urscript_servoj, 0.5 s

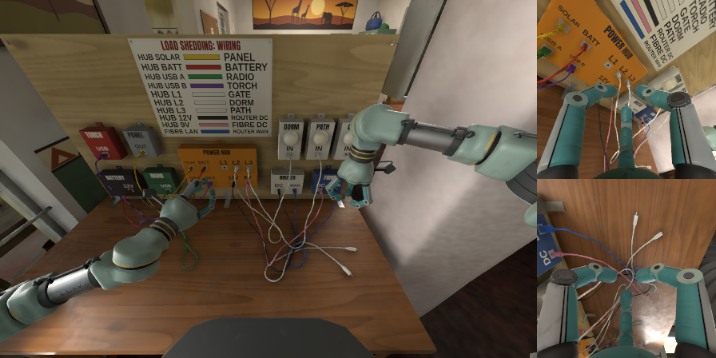R joints 106 42 -100 95 137 -109 -63, 523 -239 228, 1 0 -100, -87 50 -1, 30, tips 0 -23 133, 20 12 133, -20 11 133. L joints 38 59 -55 137 -1 -60 -97, 541 198 259, 95 -30 0, -5 -17 98, 32, tips 0 24 147, 21 -12 146, -21 -12 147. Torso joints 358. Base. Head 0 36. Camera 113 1 608, 81 0 -59, 0 -100 0
servoj([1.8574, 0.7324, -1.7441, 1.6522, 2.3882, -1.9071, -1.1006]) # right
rq_move(201) # right
set_thumb([0.000, -0.023, 0.133]) # right
set_index([0.020, 0.012, 0.133]) # right
set_middle([-0.020, 0.011, 0.133]) # right
servoj([0.6669, 1.0243, -0.9559, 2.3931, -0.0217, -1.0423, -1.6850]) # left
rq_move(197) # left
set_thumb([0.000, 0.024, 0.147]) # left
set_index([0.021, -0.012, 0.146]) # left
set_middle([-0.021, -0.012, 0.147]) # left
set_torso([0.358])
set_base([0.000, 0.000, 0.0000])
set_head([0.0011, 0.6279])

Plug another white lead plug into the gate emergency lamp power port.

servoj([1.8749, 0.7459, -1.7822, 1.6842, 2.3772, -1.8685, -0.9493]) # right
set_middle([-0.020, 0.012, 0.133]) # right
servoj([0.7158, 0.9236, -0.9842, 2.3488, 0.0124, -1.0924, -1.7269]) # left
rq_move(198) # left
